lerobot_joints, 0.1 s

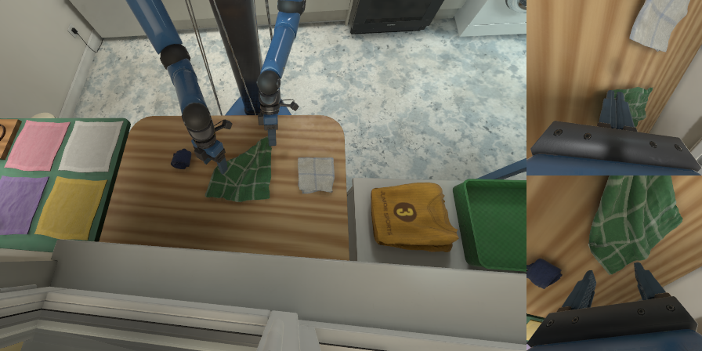R joints -29 16 93 -9 -96 56, 529 -9 270, 26 -3 -96, 48 87 10, 69. L joints -12 -25 116 -9 -58 -70, 402 181 200, 56 2 -83, 82 9 56, 4. Torso joints 718. Base. Camera 812 276 1028, -31 -14 -94, -8 99 -12
{"right_j1.pos": -28.7, "right_j2.pos": 15.6, "right_j3.pos": 92.8, "right_j4.pos": -8.9, "right_j5.pos": -95.9, "right_j6.pos": 56.1, "right_grip.pos": 73, "left_j1.pos": -11.5, "left_j2.pos": -24.6, "left_j3.pos": 115.9, "left_j4.pos": -9.2, "left_j5.pos": -58.2, "left_j6.pos": -70.3, "left_grip.pos": 4, "t1.pos": 718.0, "forward.pos": 0.0, "left.pos": 0.0, "turn_left.pos": 0.0}

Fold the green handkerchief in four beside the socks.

{"right_j1.pos": -28.6, "right_j2.pos": 15.5, "right_j3.pos": 92.7, "right_j4.pos": -8.4, "right_j5.pos": -95.4, "right_j6.pos": 54.1, "right_grip.pos": 70, "left_j1.pos": -11.5, "left_j2.pos": -24.6, "left_j3.pos": 115.9, "left_j4.pos": -9.2, "left_j5.pos": -58.2, "left_j6.pos": -70.3, "left_grip.pos": 0, "t1.pos": 718.0, "forward.pos": 0.1, "left.pos": 0.2, "turn_left.pos": 0.0}
